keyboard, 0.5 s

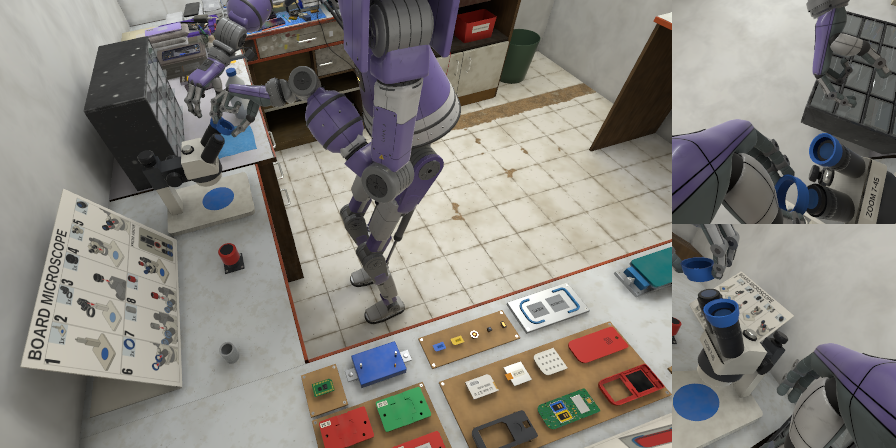R -426 612 970, -21 94 -26, -58 -34 -74, 53, tips 15 13 125, 24 80 126, 6 81 125, -10 40 66. L -318 543 793, -66 63 -41, 75 55 -38, 35, tips 15 -18 125, 24 -68 126, 6 -68 125, -10 -43 56. Base. Camera 1584, -6 77 64, 100 8 0

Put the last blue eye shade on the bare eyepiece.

L> a8 f8 w1 x15 thumb 0 1 -1
